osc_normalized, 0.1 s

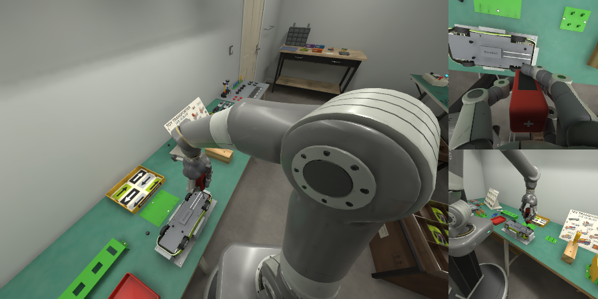R 374 297 237, 2 -1 -100, 95 -30 2, 35, tips 0 -27 174, 30 4 176, 0 32 177, -30 5 177. Base. Camera 20 162 813, 70 5 -71, 8 -100 0

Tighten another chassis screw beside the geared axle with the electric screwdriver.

[0.001, -0.003, -0.009, 0.000, 0.000, 0.000, 0.73, 0.000, 0.000, 0.000, 0.000, 0.005, 0.008, 0.000, 0.000, 0.000, 0.000, 0.000, 0.000, 0.000, 0.000, 0.000]
